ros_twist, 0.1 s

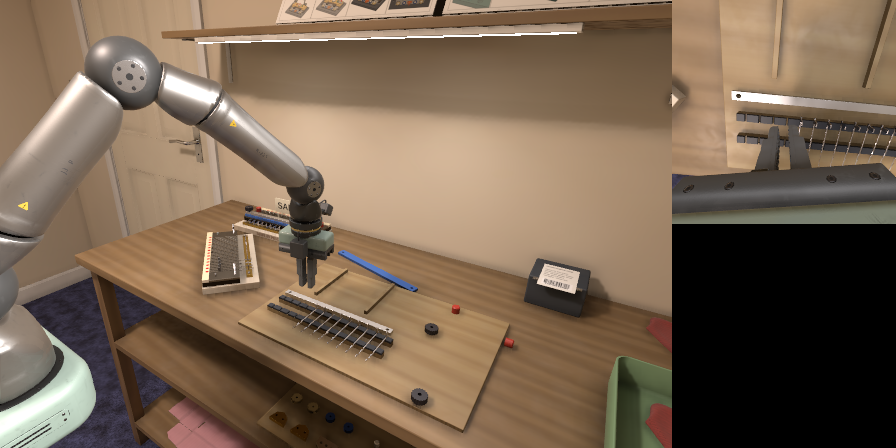R 538 -218 884, 0 1 -100, 20 -98 -1, 11. Base. Camera -67 -711 1343, 76 52 -38, 57 -82 0

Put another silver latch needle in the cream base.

twist: {linear: {x: 0.003, y: -0.076, z: -0.102}, angular: {x: -0.04, y: 0.01, z: -0.53}}
gripper: {position: 0.011}
cmd_vel: {linear: {x: 0.000, y: 0.000}, angular: {z: 0.00}}
